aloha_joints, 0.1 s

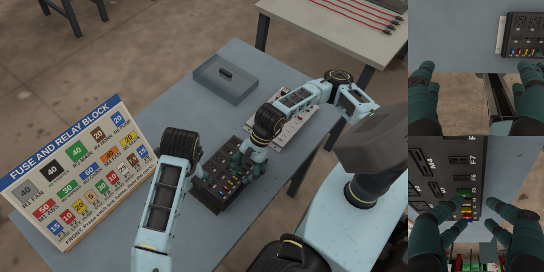R joints 67 43 -71 129 -98 76 83, 348 -13 91, 1 45 -89, -100 1 0, 29, tips 21 -23 132, 19 22 131, -19 21 131, -19 -21 131. L joints 121 57 -92 117 -64 103 -28, 380 203 253, 0 0 -100, 0 -100 0, 112, tips 19 66 131, 19 -66 131, -19 -66 131, -19 66 131. Torso joints 695. Base. Camera 96 441 1026, 39 -42 -82, -75 -66 -2
[2.117, 0.992, -1.612, 2.033, -1.110, 1.804, -0.480, 1.00, 0.019, 0.066, 0.131, 0.019, -0.066, 0.131, -0.019, -0.066, 0.131, -0.019, 0.066, 0.131, 1.172, 0.754, -1.235, 2.257, -1.709, 1.329, 1.440, 0.26, 0.021, -0.023, 0.132, 0.019, 0.022, 0.131, -0.019, 0.021, 0.131, -0.019, -0.021, 0.131, 0.695, 0.000, 0.000, 0.000]

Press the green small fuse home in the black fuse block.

[2.119, 0.993, -1.611, 2.038, -1.109, 1.803, -0.476, 1.00, 0.019, 0.066, 0.131, 0.019, -0.066, 0.131, -0.019, -0.066, 0.131, -0.019, 0.066, 0.131, 1.158, 0.912, -1.167, 2.316, -1.608, 1.330, 1.346, 0.26, 0.019, -0.022, 0.131, 0.019, 0.022, 0.131, -0.019, 0.020, 0.130, -0.019, -0.021, 0.131, 0.696, 0.000, 0.000, 0.000]
